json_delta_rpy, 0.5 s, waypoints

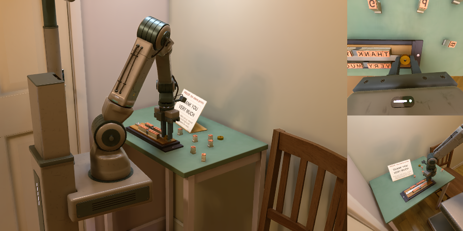R 383 180 48, 0 -1 -100, 25 -97 1, 27. Base. Camera -496 -1549 843, 44 83 -34, 88 -47 0

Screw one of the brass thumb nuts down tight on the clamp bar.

{"arm": {"position": {"x": 1.0, "y": 0.0, "z": 0.9}, "rotation": {"roll": 0.0, "pitch": 0.0, "yaw": -39.0}, "grip": 0.20}}
